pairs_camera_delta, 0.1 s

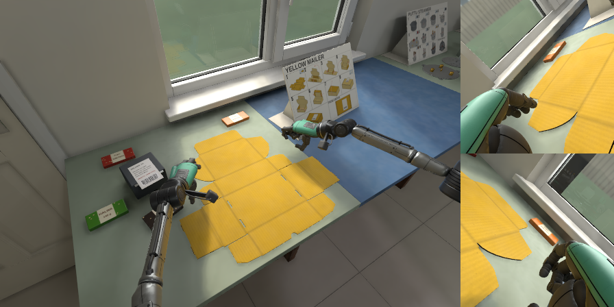R 239 -41 950, -25 52 82, -74 -64 18, 22, tips 16 21 106, 17 73 108, 6 44 74, -10 40 67, -22 39 60. L -115 97 785, 4 43 90, -8 90 -43, 96, tips 15 12 123, 21 -106 124, 4 -106 125, -13 -107 122, -28 -104 102. Base. Camera 679, -2 -71 -70

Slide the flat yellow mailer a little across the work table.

R: position x=+0 y=+0 z=+2 rotation rx=+0.0 ry=+0.1 rz=+0.0 grip=-1 thumb thumb_x=+0 thumb_y=+0 thumb_z=+0 index index_x=+0 index_y=+0 index_z=+0 middle middle_x=+0 middle_y=+0 middle_z=-1 ring ring_x=+1 ring_y=+0 ring_z=-1 little little_x=+0 little_y=+0 little_z=+0 | L: position x=+0 y=+1 z=+1 | base forward=+0 left=+0 turn_left=+0.0
